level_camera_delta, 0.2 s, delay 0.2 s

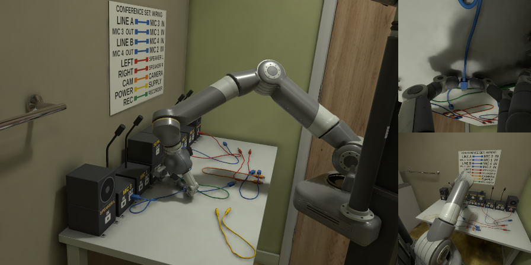R -11 562 1077, 27 94 22, -61 -2 79, 21, tips 0 -23 158, 30 122 159, 0 21 160, -30 125 157. Camera 574, 2 30 95, 100 -7 0

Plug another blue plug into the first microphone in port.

R500502500500500500500t500500500i500503498m500500500r500500500
